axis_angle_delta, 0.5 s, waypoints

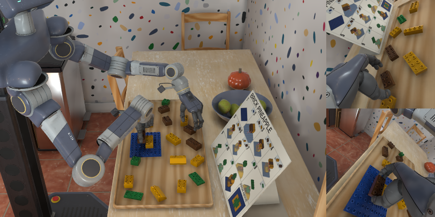R 412 0 801, 0 0 -100, -2 100 0, 57, tips 15 11 124, 23 84 125, 6 83 125, -10 43 56, -22 42 51. L 619 89 790, 0 0 -100, -66 75 0, 67, tips 15 -6 124, 24 -88 125, 6 -88 125, -10 -41 66, -22 -39 59. Base. Camera 512 -1270 1734, 0 84 -54, 100 -1 -2

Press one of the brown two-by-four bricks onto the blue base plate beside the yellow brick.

right position: -0.2 0.0 -2.2; rotation: 0.21 -0.62 -0.75 0.1; gripper: 4.3; thumb: 0.3 4.2 -1.2; index: -0.2 -2.2 -0.3; middle: 0.0 -2.3 -0.6; ring: 0.0 0.0 0.0; little: 0.0 0.0 0.0
left position: 0.0 0.0 0.0; rotation: 0.89 0.19 0.42 0.5; gripper: 6.8; thumb: 0.0 0.1 0.0; index: 0.0 -0.1 0.0; middle: 0.0 0.0 0.0; little: 0.0 0.0 0.0
base: 0.0 0.0 0.0
